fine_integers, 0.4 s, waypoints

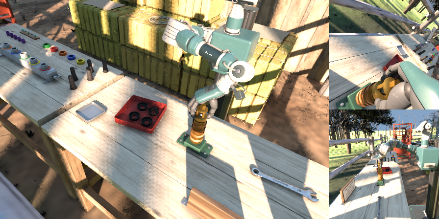R 523 98 184, 0 1 -100, 50 -87 0, 40, tips 14 20 124, 22 74 125, 3 75 125, -12 69 122, -27 72 109. Base. Camera 1125 300 731, -65 -40 -65, -56 83 5
52256,9818,18403,-30318,-8047,-44,4031,1414,1950,12434,2206,7450,12519,326,7514,12513,-1211,6939,12162,-2742,7164,10927,0,0,0

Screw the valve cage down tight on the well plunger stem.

52247,9836,18222,-31384,1280,123,2569,1724,3652,12132,2032,6548,12327,423,6904,12401,-1215,7021,12168,-2704,7220,10924,-8,4,3
